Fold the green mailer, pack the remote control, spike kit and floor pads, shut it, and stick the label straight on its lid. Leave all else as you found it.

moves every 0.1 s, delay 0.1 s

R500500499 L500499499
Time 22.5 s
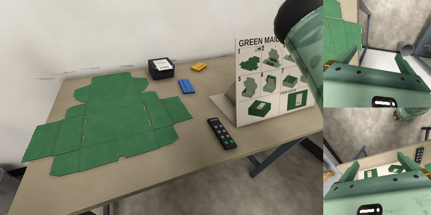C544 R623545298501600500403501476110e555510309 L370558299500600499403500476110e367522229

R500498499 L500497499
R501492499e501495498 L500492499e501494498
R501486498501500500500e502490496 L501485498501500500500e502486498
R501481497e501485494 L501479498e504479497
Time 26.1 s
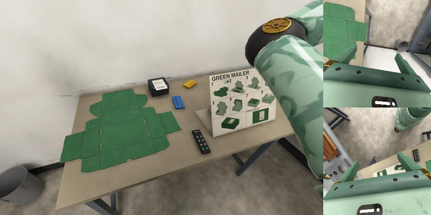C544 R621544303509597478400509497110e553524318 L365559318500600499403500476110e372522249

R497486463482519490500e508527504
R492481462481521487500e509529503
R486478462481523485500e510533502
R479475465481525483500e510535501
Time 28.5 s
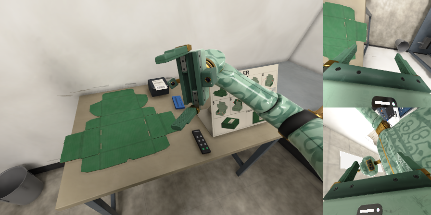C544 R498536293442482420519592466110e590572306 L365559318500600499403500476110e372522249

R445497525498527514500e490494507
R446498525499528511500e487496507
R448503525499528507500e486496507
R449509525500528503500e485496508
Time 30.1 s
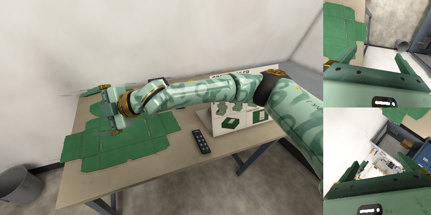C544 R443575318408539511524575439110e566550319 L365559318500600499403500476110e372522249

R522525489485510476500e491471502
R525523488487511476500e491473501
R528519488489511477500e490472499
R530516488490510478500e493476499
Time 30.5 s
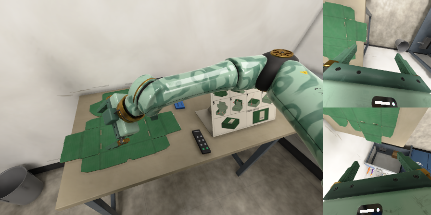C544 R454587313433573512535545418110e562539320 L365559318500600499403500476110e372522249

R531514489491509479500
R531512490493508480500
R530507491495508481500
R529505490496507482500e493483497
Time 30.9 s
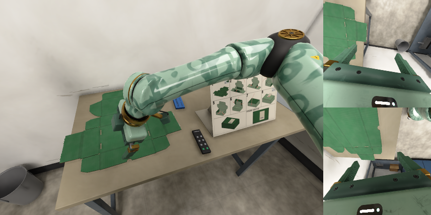C544 R467593309459591509534524409110e560529319 L365559318500600499403500476110e372522249

R528503491496507484500
R526502492496506485500
R523500494497505487500
R519499495498504489500e495490497
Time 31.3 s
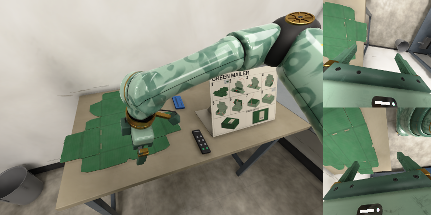C544 R479594306482598507529512405110e558522318 L365559318500600499403500476110e372522249

R516499495499504491500e497493498
R514499496499503492500e497493498
R511498497499502494500e498494498
R507498497500502496500e499496499
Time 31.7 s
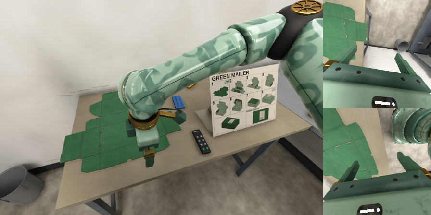C544 R486594304495600506525507403110e557518317 L365559318500600499403500476110e372522249

R504499498500501497500
R502499499
hold
hold
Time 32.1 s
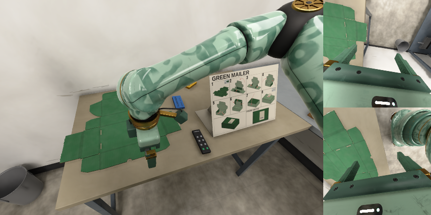C544 R488593304499600506524506403110e556517316 L365559318500600499403500476110e372522249

hold
B502500501
B506501503
B511503505
B515504508
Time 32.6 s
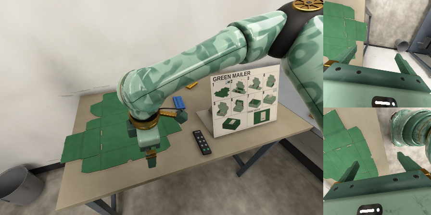C543 R488593304499600506524506403110e556517316 L365558318500600499403500476110e372522249

B518504510
B521504511
B523505511
B524505512
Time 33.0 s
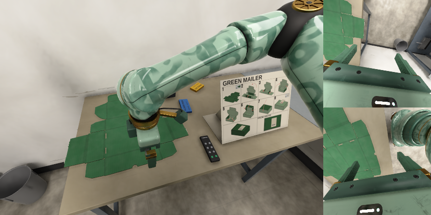C543 R488593304499600506524506403110e557517315 L365559318500600499403500476110e373522248

B523505512
B522505511
B520504510
B516503508
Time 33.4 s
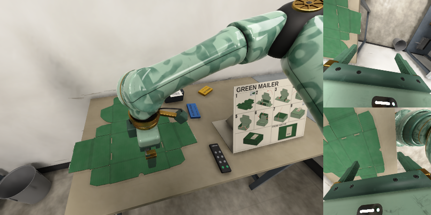C544 R488593304499600506524506403110e557517315 L365559318501600499403500476110e373522248

B512503506
B509502504
hold
hold
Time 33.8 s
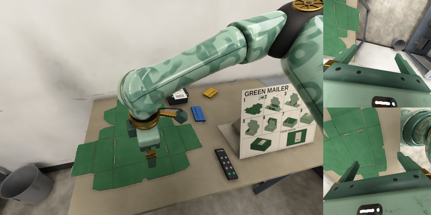C544 R488593304499600506524506403110e557517316 L365559318501600499403500476110e373522249

hold
hold
hold
R506512489497504509493 L516510504505504505495
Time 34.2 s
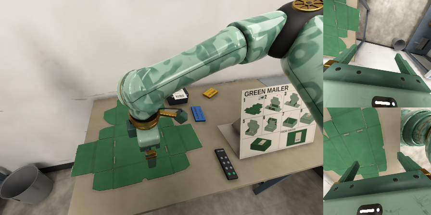C543 R488593304499600506524506403110e556517317 L365559318500600499403500476110e372522249

R512525479495509517479 L533520508509509509489
R512538481495509517500 L544526511512511512500
R505548491496505511489 L547528512513512513493
R495553508500499498500 L546531512514513513500
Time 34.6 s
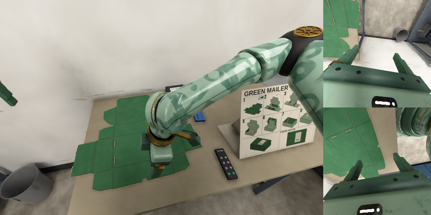C543 R491606298480598501513504401078e567528319 L378568322487598513401488488092e369526246

R488553520504494488492 L547531513514513513494
R490548517505492485500 L547531513514513513500
R496540508505493487500 L549531512513513512493
R500523502503496493500 L551530512511515510500
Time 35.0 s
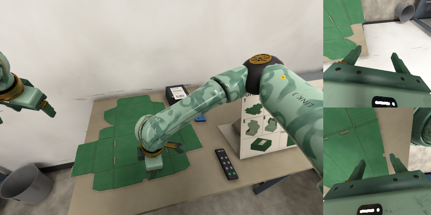C544 R488628303494600504522505402070e556542320 L399581327473589536405470502079e370533248

L551530512508518507494
L551531512503522503500
L550530512497525499494
R500500500 L549529512493526496500
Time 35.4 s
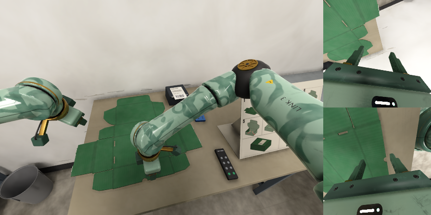C544 R488632304498600506524506403070e551545320 L418593332476583550410461521073e375540258

L548528511491527495494
L547527511490527494500
L546527511490527494494
L546528511490527494500
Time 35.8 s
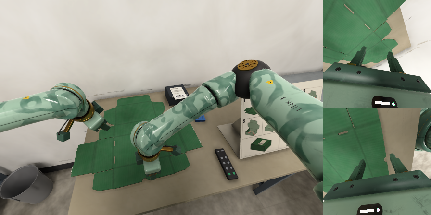C544 R488632304498600506524506403070e551545320 L441606337504591542426474562055e382548267

L545528510490527494494
L540531509490527494500
L532534508490526494496
L519535504491523494500
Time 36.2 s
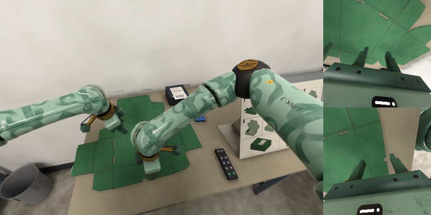C544 R488632304498600506524506403070e551545320 L457617341522594525451488587049e394557276

L507532501494518495500
L501520500497510497500
L500507500499504499500
hold
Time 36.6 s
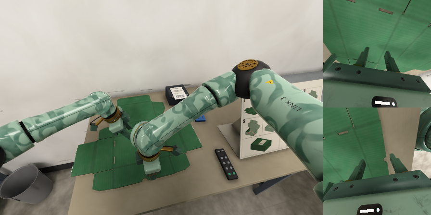C544 R488632304498600506524506403070e551545320 L463630342534594508476500597045e404566279

hold
R499510500 L501507499
R498519500 L502515498500501500500
R499515500 L502520498
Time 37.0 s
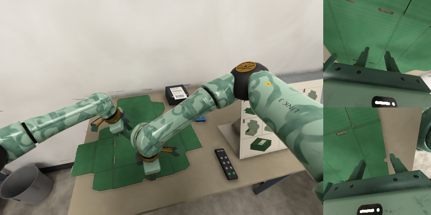C544 R487635304498600506524506403070e551546320 L463632342534594508477500597045e404566279

L501519500
L500516499
R500499499 L500513499e504503500
L499510500e503501501
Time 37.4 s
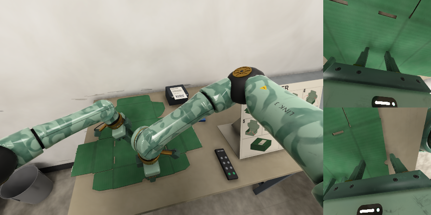C544 R487637304498600506524506403070e550549320 L463640341534594507477500597045e407571278

R500501500 L500507500e502503500
R500507500 L500506499
R500513501 L500507499
R499515502 L501507498
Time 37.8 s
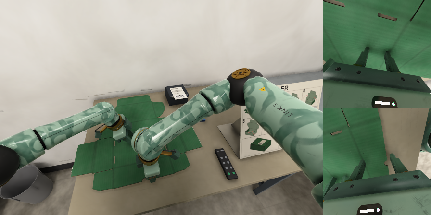C543 R487639304498600506524506403070e550550320 L463642342534594508477500597045e407571279

R499513504 L501507497
R499507507 L501507496
R498502509
R498500510
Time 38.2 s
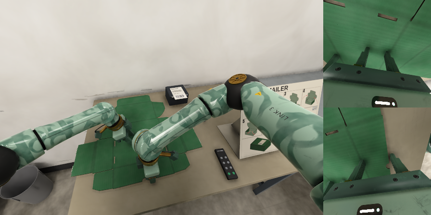C543 R487643305498600504524504403071e549553320 L463642342534594508477500597044e407571279

R499499506502500500500
R499498506
hold
hold
R498491506 L501508498
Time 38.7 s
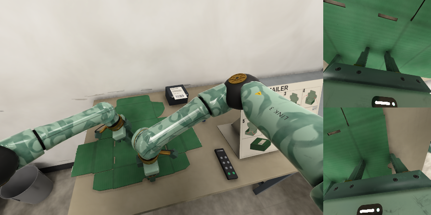C543 R487643306499600504524504403072e549553320 L463642342534594508477500597044e407571279

R498483507 L501509498
R497479509
R497482509
R498496502503501501500
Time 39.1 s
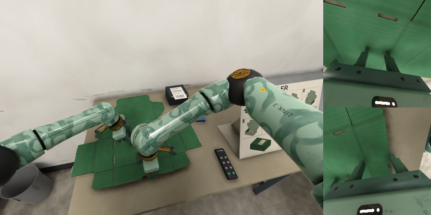C543 R486638307499600505524505403072e550549320 L463642342534594508477500597044e407572279

R500511494504501502500
R501518494
R501517496
R500509502502500500500 L501509498500500501500
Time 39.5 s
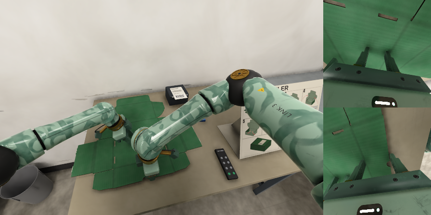C543 R487640306498600508524508403070e549551320 L463642342534594508477500597044e407571279

R499499506505500501500
R499491507511500502500
R498484506516500504500
R498478506520500505500
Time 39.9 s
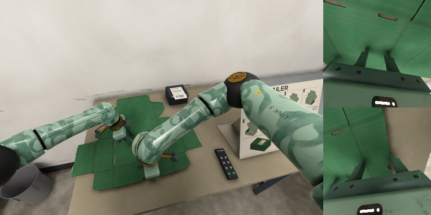C543 R486641307497599515524516404071e548551320 L463642342533594508477500597044e407571279

R498477507521500506500
R497477509519500505500
R497478510517500504496
R496480512512500503500
